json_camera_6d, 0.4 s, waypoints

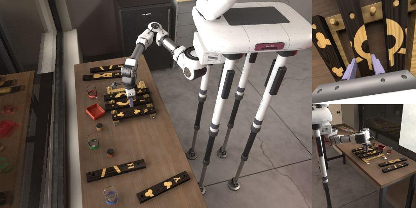R -149 -12 1526, 0 74 68, -26 -65 71, 41. Base. Camera 1073, 0 -73 -69
{"arm": {"position": [-0.149, -0.012, 1.526], "rotation": [-0.966, 0.174, -0.189, -0.257, -0.655, 0.711], "gripper": 0.041}, "base": [0.000, 0.000, 0.000]}

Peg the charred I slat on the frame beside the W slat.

{"arm": {"position": [-0.149, -0.013, 1.525], "rotation": [-0.966, 0.173, -0.191, -0.258, -0.657, 0.708], "gripper": 0.056}, "base": [0.000, 0.000, 0.000]}
